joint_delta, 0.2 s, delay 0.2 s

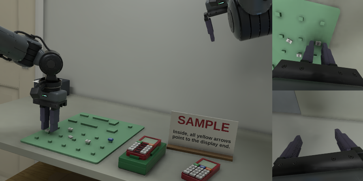R joints 30 8 -24 93 -13 -108 22, 595 -187 364, 30 -30 -91, -11 93 -34, 94. L joints -18 18 -4 92 -42 -66 50, 279 282 28, 0 0 -100, 0 100 0, 24. Torso joints 785. Base. Camera -502 -337 406, 90 38 -24, 40 -91 8

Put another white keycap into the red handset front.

L501496508498489501500485 B500500500
